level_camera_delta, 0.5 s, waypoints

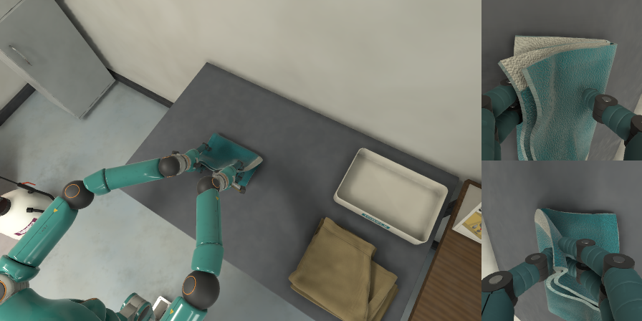R -113 1078 411, 34 79 51, -43 61 -66, 0, tips 0 -11 146, 12 4 147, -12 4 148. L -252 1124 500, 37 79 49, 39 -61 69, 40, tips 0 29 146, 12 -28 146, -12 -28 147. Base. Camera 1170, -9 92 39, 99 10 0

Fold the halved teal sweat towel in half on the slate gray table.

R500500500500500500500t500533479i500476486m500473484 L499503501496500505490t500495500i500505500m500505500 B500500500
